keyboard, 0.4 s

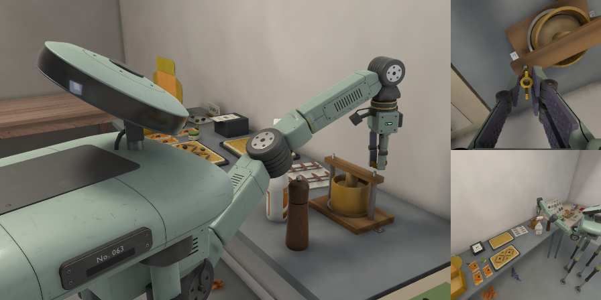R 405 427 1086, 3 100 2, -2 -2 100, 16. Base. Camera 621, -1 33 94, 100 3 0

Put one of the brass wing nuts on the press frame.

> a9 f4 s1 k1 j2 x16
